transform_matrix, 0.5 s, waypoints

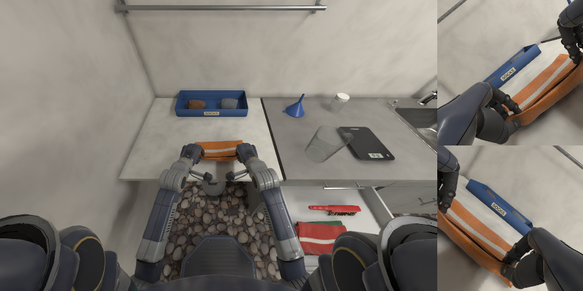R 491 -92 318, 43 10 -90, 88 16 44, 1, tips 16 36 125, 21 51 126, 5 53 126, -13 48 121, -27 49 109. L 488 90 318, 43 -10 -90, -88 17 -44, 0, tips 20 -37 124, 29 -53 126, 3 -52 126, -13 -48 121, -27 -49 110. Base. Head 0 52. Camera 107 0 883, 62 0 -79, 0 -100 0
right matrix: -0.187 0.884 0.429 0.491 0.982 0.160 0.099 -0.092 0.019 0.440 -0.898 0.318; gripper: 0.001; thumb: 0.016 0.036 0.125; index: 0.021 0.051 0.126; middle: 0.005 0.053 0.126; ring: -0.013 0.048 0.121; little: -0.027 0.049 0.109
left matrix: -0.191 -0.885 0.425 0.488 -0.982 0.165 -0.096 0.090 0.015 -0.436 -0.900 0.318; gripper: 0.000; thumb: 0.020 -0.037 0.124; index: 0.029 -0.053 0.126; middle: 0.003 -0.052 0.126; ring: -0.013 -0.048 0.121; little: -0.027 -0.049 0.110
base: 0.000 0.000 0.000
head: 0.001 0.906

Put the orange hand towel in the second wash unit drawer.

right matrix: -0.187 0.883 0.430 0.503 0.982 0.160 0.100 -0.092 0.019 0.441 -0.897 0.355; gripper: 0.000; thumb: 0.019 0.069 0.109; index: 0.019 0.031 0.116; middle: 0.005 0.043 0.121; ring: -0.013 0.047 0.121; little: -0.027 0.050 0.109
left matrix: -0.191 -0.885 0.425 0.500 -0.981 0.166 -0.097 0.090 0.016 -0.436 -0.900 0.354; thumb: 0.019 -0.065 0.111; index: 0.020 -0.036 0.119; middle: 0.004 -0.042 0.120; little: -0.028 -0.049 0.110
